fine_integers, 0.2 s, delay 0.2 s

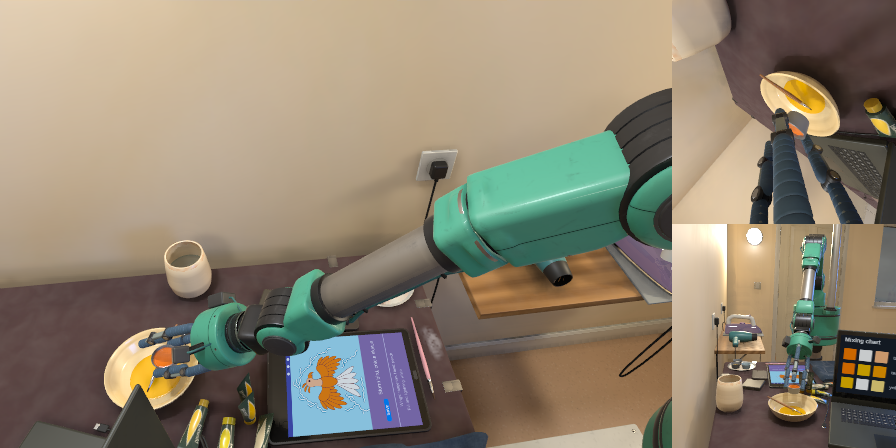R 362 980 103, 26 76 -60, -19 -57 -80, 53. Camera -96 777 880, 68 -15 -72, -16 -99 5
36161,98029,10253,-21906,3622,-1836,5254

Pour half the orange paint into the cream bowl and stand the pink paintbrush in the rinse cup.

36156,98023,10260,-21905,3622,-1836,4590
